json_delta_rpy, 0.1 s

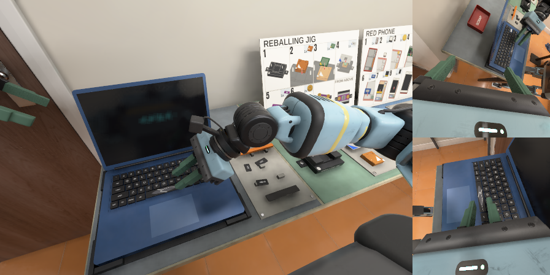R 449 -37 54, 8 76 -64, 99 -1 11, 25. L 634 231 188, -1 -71 -71, -97 -17 18, 110. Base. Head -19 44. Camera 228 -27 389, 69 -23 -69, -32 -95 0

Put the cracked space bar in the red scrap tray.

{"right": {"position": {"x": -0.3, "y": 0.2, "z": -5.2}}}
